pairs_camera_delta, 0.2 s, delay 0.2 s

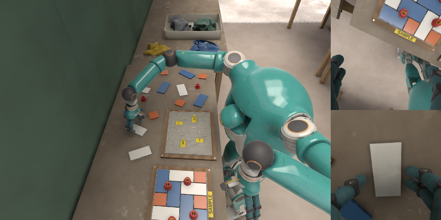R -163 86 1252, 5 69 72, -50 64 -58, 62, tips 0 -40 146, 12 39 147, -12 39 147. L 236 272 708, 5 69 72, -29 -68 68, 126, tips 0 75 145, 12 -74 147, -12 -74 147. Base. Camera 995, -5 -69 -72

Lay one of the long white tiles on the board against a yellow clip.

R: position x=+0 y=+5 z=+4 rotation rx=-0.5 ry=-0.1 rz=+0.0 grip=+1 thumb thumb_x=+0 thumb_y=+0 thumb_z=+0 index index_x=+0 index_y=+0 index_z=+0 middle middle_x=+0 middle_y=+0 middle_z=+0 | L: position x=+0 y=+0 z=+0 | base forward=+0 left=+0 turn_left=+0.0
